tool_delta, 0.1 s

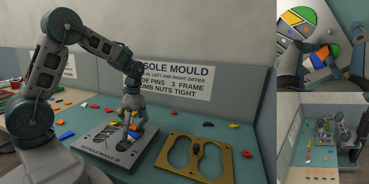R -20 399 657, 0 100 0, 94 0 -33, 28, tips 0 -24 156, 98 0 155, 0 23 156, -98 0 156. Base. Camera 450, 0 34 94, 100 0 0

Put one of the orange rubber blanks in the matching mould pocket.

R501500501500500499485t500505498i500500500m500492496r500500500 B500500500
